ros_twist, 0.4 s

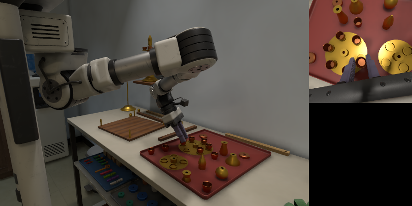R 658 -73 65, 22 -45 -87, -91 -42 -1, 27. Base. Camera 81 -573 387, 63 75 -22, 77 -64 -1

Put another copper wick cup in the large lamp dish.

twist: {linear: {x: 0.015, y: -0.024, z: -0.058}, angular: {x: 0.00, y: 0.00, z: 0.00}}
gripper: {position: 0.015}
cmd_vel: {linear: {x: 0.000, y: 0.000}, angular: {z: 0.000}}
